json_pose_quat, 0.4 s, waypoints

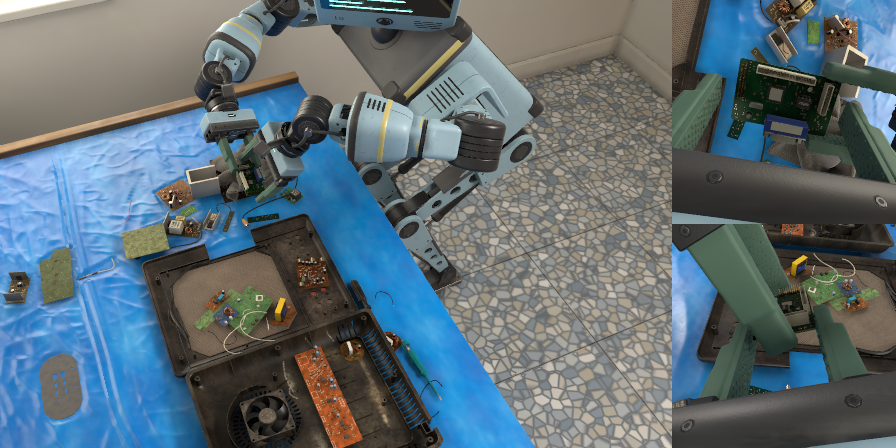R 639 243 164, 0 93 -37, 95 12 29, 44. L 632 279 159, 53 -30 -79, 2 -93 36, 90. Camera 898 1287 1188, -27 -60 -75, -92 40 1
{"right": {"position": [0.639, 0.243, 0.164], "rotation": [0.331, -0.485, -0.670, -0.455], "gripper": 0.044}, "left": {"position": [0.632, 0.279, 0.159], "rotation": [0.173, 0.945, 0.057, 0.270], "gripper": 0.090}}

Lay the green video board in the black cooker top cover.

{"right": {"position": [0.639, 0.243, 0.165], "gripper": 0.038}, "left": {"rotation": [0.176, 0.946, 0.050, 0.269], "gripper": 0.062}}
